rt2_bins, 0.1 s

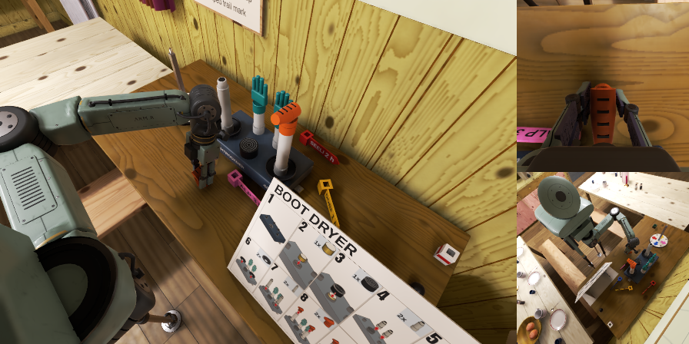R 526 207 43, -25 2 -97, 4 100 1, 39. Base. Camera 356 -188 647, 41 39 -82, 70 -71 2

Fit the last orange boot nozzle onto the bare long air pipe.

0 131 125 141 127 126 149 197 128 128 128
